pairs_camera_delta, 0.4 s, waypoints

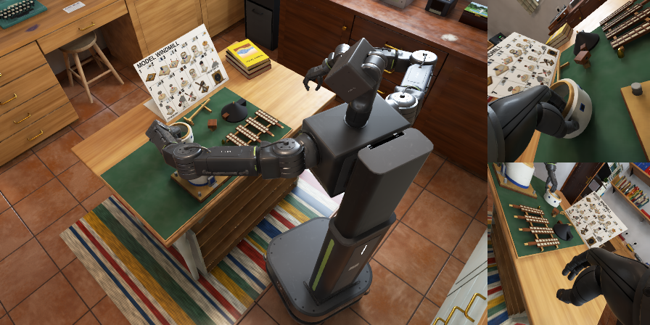R 304 -329 1571, 3 60 80, -97 -17 17, 23, tips 12 21 105, 20 57 106, 5 58 106, -8 34 55, -18 33 49. L -286 -84 1535, 3 61 80, -23 78 -58, 3, tips 14 -30 105, 17 -47 105, 3 -44 105, -11 -45 103, -23 -61 92. Base. Camera 1226, -3 -60 -80

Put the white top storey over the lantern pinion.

R: position x=+0 y=+0 z=+0 rotation rx=+0.1 ry=+0.0 rz=+0.0 grip=-1 thumb thumb_x=+0 thumb_y=+0 thumb_z=+0 index index_x=+0 index_y=+0 index_z=+0 little little_x=+0 little_y=+0 little_z=+0 | L: position x=+13 y=-34 z=-90 rotation rx=-1.9 ry=+0.7 rz=-1.6 grip=-3 thumb thumb_x=+0 thumb_y=-13 thumb_z=-4 index index_x=+0 index_y=+6 index_z=-2 middle middle_x=+0 middle_y=+3 middle_z=-1 ring ring_x=+0 ring_y=+3 ring_z=-1 little little_x=+0 little_y=+0 little_z=-1 | base forward=+0 left=+0 turn_left=+0.0
